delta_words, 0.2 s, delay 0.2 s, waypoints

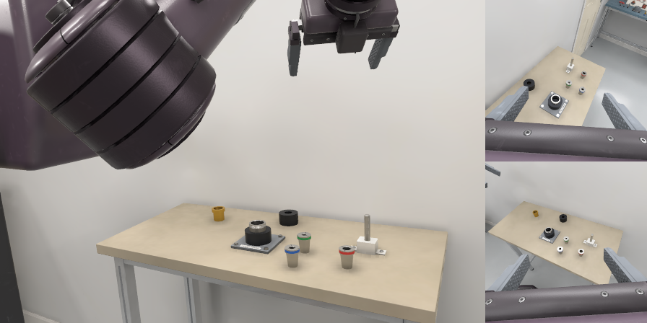R 138 -20 617, 0 57 82, 100 -2 1, 110. L -164 41 1045, 85 52 -10, -7 -9 -99, 110. Base. Camera 434, -1 19 98, 100 7 0

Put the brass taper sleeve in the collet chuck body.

R near 1 tipaway 0 L near 1 tipaway 0 B542513368
